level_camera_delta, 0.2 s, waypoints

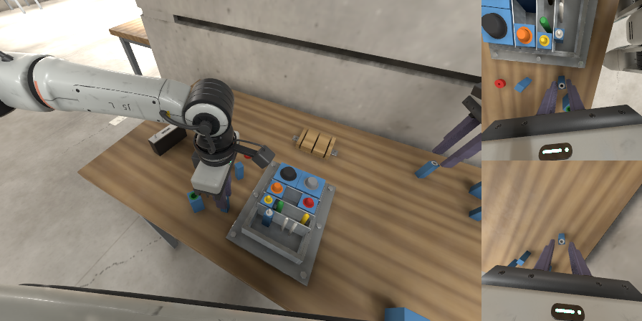R 536 395 329, 0 100 0, 15 0 99, 36. L -41 423 222, 0 100 0, -26 0 -97, 24. Base. Head 5 52. Camera 486, 0 78 62, 100 0 0

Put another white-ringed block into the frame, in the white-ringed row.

R500500500 L500500500500500500489 B500500500
